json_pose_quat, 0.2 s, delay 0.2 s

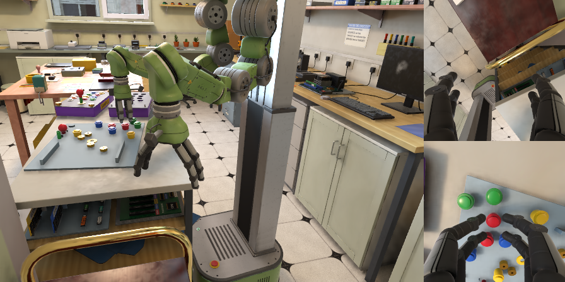R 471 -181 63, 0 0 -100, -9 100 0, 28, tips 19 -22 147, 18 22 146, -18 22 146, -18 -22 147. L 417 463 138, 0 0 -100, 79 -62 0, 126, tips 18 74 147, 18 -74 147, -18 -74 147, -18 74 147. Base. Camera 536 1050 494, -33 -85 -41, -94 34 3
{"right": {"position": [0.471, -0.181, 0.063], "rotation": [0.002, 0.044, -0.999, 0.001], "gripper": 0.028, "thumb": [0.019, -0.022, 0.147], "index": [0.018, 0.022, 0.146], "middle": [-0.018, 0.022, 0.146], "ring": [-0.018, -0.022, 0.147]}, "left": {"position": [0.417, 0.463, 0.138], "rotation": [0.000, 0.899, 0.438, -0.001], "gripper": 0.126, "thumb": [0.018, 0.074, 0.147], "index": [0.018, -0.074, 0.147], "middle": [-0.018, -0.074, 0.147], "ring": [-0.018, 0.074, 0.147]}, "base": [0.000, 0.000, 0.000]}

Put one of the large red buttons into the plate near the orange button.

{"right": {"position": [0.471, -0.183, 0.062], "rotation": [0.002, 0.044, -0.999, 0.000], "middle": [-0.018, 0.021, 0.146]}}
